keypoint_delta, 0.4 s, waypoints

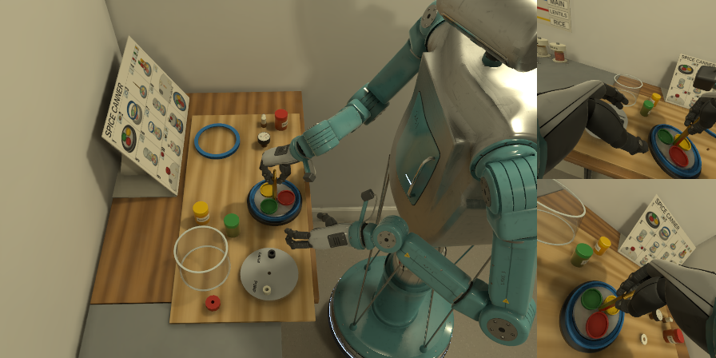R 9 1057 826, -3 100 3, -94 -4 33, 6, tips 15 35 124, 24 56 126, 6 56 125. L 82 1028 658, -43 57 69, 85 0 53, 80, tips 15 0 125, 21 -94 126, 4 -94 125. Base. Camera 1180, -1 79 62, 100 1 0

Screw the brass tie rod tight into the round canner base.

R501500500505500495492499508t500495500i500506500m500506500 L500500500t500500500i500500500m500501500 B500500500
